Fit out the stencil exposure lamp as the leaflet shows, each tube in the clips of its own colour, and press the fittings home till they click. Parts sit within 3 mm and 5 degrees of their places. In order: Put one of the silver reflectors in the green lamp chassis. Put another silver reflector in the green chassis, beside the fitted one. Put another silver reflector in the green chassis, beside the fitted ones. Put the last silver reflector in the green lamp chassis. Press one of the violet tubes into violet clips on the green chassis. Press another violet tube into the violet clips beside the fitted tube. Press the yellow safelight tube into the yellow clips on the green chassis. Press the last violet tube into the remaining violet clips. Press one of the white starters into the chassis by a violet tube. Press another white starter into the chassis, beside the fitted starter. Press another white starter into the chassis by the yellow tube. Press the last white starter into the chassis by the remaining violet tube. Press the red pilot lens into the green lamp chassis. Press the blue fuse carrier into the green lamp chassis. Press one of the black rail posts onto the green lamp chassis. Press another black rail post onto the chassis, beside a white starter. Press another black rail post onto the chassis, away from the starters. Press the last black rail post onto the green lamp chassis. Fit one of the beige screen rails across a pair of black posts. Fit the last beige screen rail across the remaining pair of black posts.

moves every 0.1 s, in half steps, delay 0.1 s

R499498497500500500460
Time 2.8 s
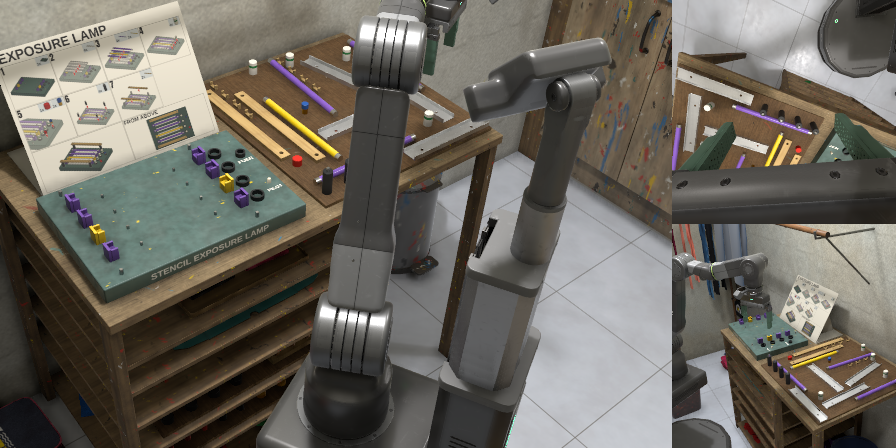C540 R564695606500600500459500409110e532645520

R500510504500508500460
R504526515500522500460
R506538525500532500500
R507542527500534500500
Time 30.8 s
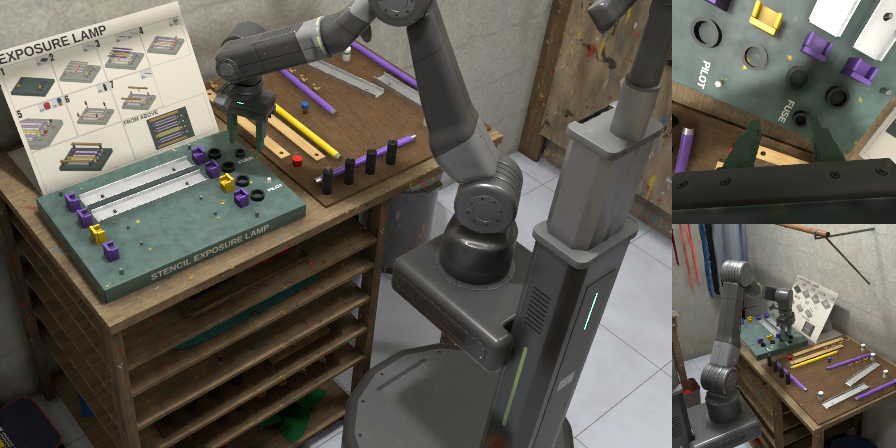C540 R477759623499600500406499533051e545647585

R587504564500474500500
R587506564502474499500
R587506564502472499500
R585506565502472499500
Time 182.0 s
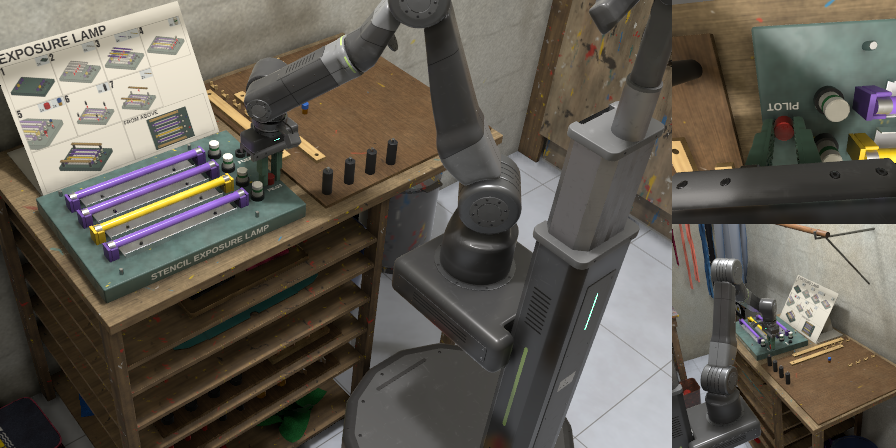C540 R485767601500600500422500437021e548645576

R501494502
R501494502500500500500
hold
hold
R503498501
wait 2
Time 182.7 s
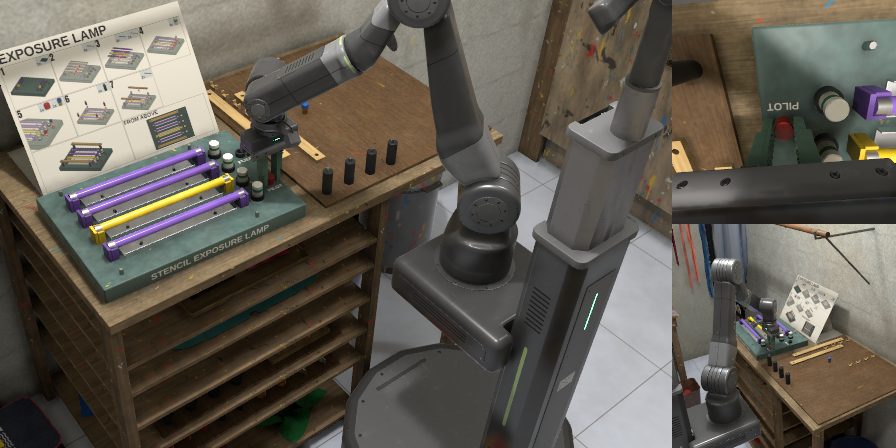C540 R485767601500600500422500437021e548645576

hold
R503498501500500500512
hold
hold
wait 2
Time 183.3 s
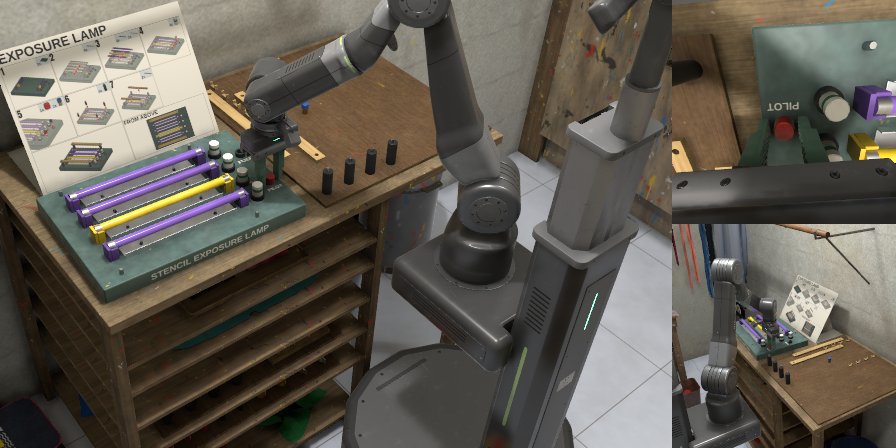C540 R486767601500600500422500437033e548645576

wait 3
R503476508
R506454523
R513462554
R520484586500500500497
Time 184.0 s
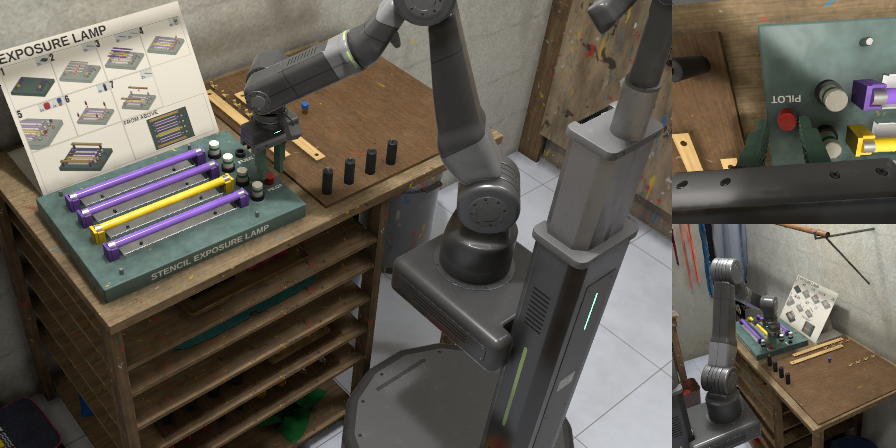C540 R486761605500600500422500437033e552643577

R523496601
R525500604
R525502604
R524502602
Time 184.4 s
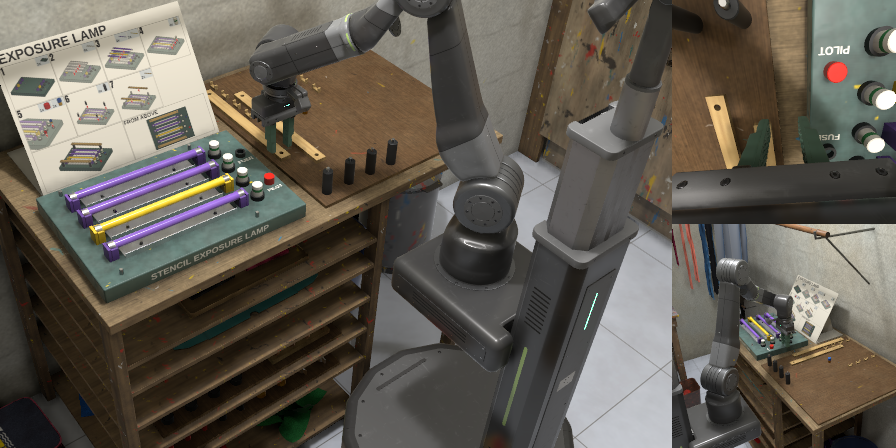C540 R491760629500600499422499437030e551645587

R524502602
R524502602
R524500602
R523500601
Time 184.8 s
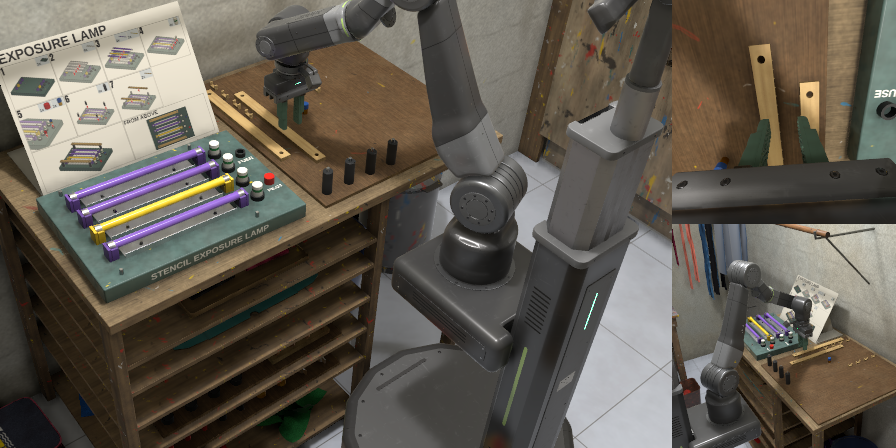C540 R496761649500600499422499437030e549649598

R524500600
R523502598
R520502586
R516500566
